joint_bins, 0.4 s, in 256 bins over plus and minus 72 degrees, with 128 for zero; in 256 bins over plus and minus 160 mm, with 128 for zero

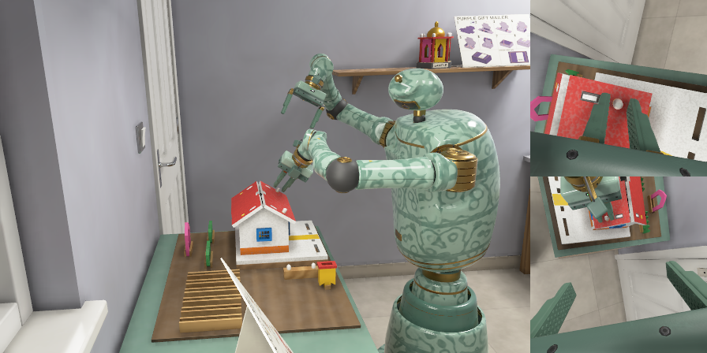R joints 122 60 -60 113 -118 124 100, 460 -244 1201, 45 28 -85, 87 6 49, 110. L joints 103 7 -84 98 85 -89 24, 543 -109 990, 51 -35 -78, -84 -1 -54, 22. Torso joints 239. Base. Camera 701 1462 1479, -6 -96 -28, -100 8 -3

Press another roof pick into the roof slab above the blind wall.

143 129 119 131 126 156 135 255 139 144 130 146 148 117 159 58 128 128 128 128
